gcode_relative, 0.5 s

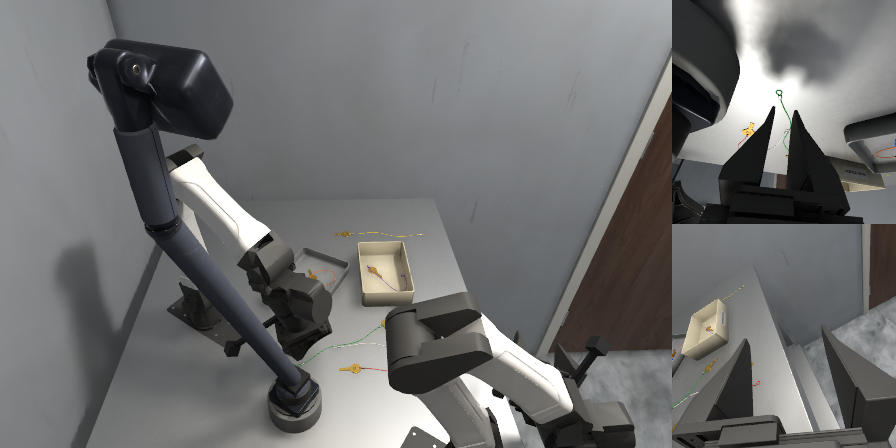R 288 -342 134, 85 43 -30, 36 -90 -24, 75. L 82 58 36, 28 -24 -93, 67 74 1, 19. Camera -351 -318 810, 66 43 -61, 55 -83 1

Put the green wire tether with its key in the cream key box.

T2 G91 G1 X-1.1 Y-4.9 Z-6.1 A-0.8 B0.0 C0.4 S19.2
